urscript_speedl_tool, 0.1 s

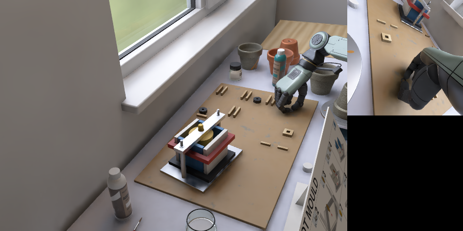R 375 721 1084, 0 100 0, -93 0 -36, 1, tips 22 41 128, 25 69 130, 8 53 87, -13 49 77. Camera 1478, -4 55 84, 100 7 0

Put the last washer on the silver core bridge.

speedl(in_tool([-0.003, -0.001, -0.037, 0.00, 0.00, 0.00]), a=5)
rq_move(255)
set_thumb([0.000, 0.000, 0.000])
set_index([0.000, 0.000, 0.000])
set_middle([0.000, 0.001, -0.026])
set_ring([0.000, 0.000, 0.000])
